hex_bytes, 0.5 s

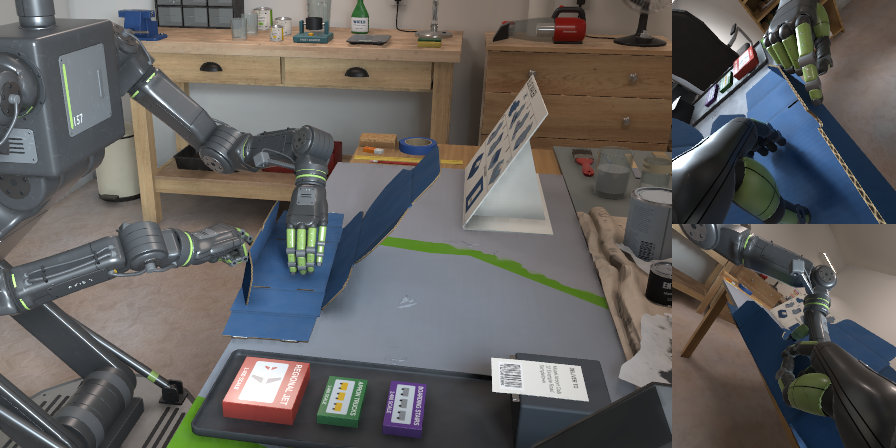R -183 574 1173, 36 85 38, 58 -52 62, 0, tips 33 78 95, 29 108 122, 5 41 64, -9 38 58, -22 37 53. L -67 584 1243, 2 100 -1, 11 0 99, 81, tips 15 1 124, 21 -94 126, 2 -94 125, -12 -95 121, -28 -96 107. Base. Camera 1324, 0 38 92, 100 0 0

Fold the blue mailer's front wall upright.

6A08608E598C7EB7FDFFF80080080080180F8008008008007F47F17FE8008008007F88028058008008002C68027F380080480C80180E7F6806800800800800800800800800800
